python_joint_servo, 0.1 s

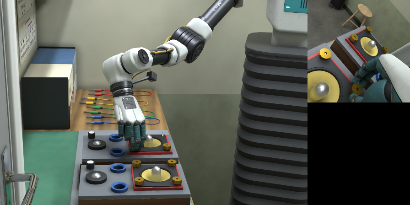R joints 37 30 56 53 -75 -56, 561 -422 132, 0 0 -100, 79 61 0, 15, tips 15 32 124, 23 62 125, 6 62 124, -10 40 63, -21 39 57. Torso joints 452. Base. Camera 1743 -95 697, -92 -21 -34, -24 97 4
arm.servo_j([0.652, 0.517, 0.974, 0.933, -1.303, -0.986])
arm.gripper.move(0.015)
arm.move_thumb(0.015, 0.032, 0.124)
arm.move_index(0.023, 0.062, 0.125)
arm.move_middle(0.006, 0.062, 0.124)
arm.move_ring(-0.010, 0.040, 0.063)
arm.move_little(-0.021, 0.039, 0.057)
torso.move(0.452)
base.move(0.000, 0.000, 0.000)

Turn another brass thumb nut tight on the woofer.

arm.servo_j([0.606, 0.517, 1.047, 0.900, -1.265, -0.863])
arm.gripper.move(0.001)
arm.move_thumb(0.017, 0.047, 0.119)
arm.move_index(0.022, 0.055, 0.123)
arm.move_middle(0.006, 0.056, 0.122)
arm.move_ring(-0.010, 0.040, 0.061)
arm.move_little(-0.020, 0.039, 0.054)
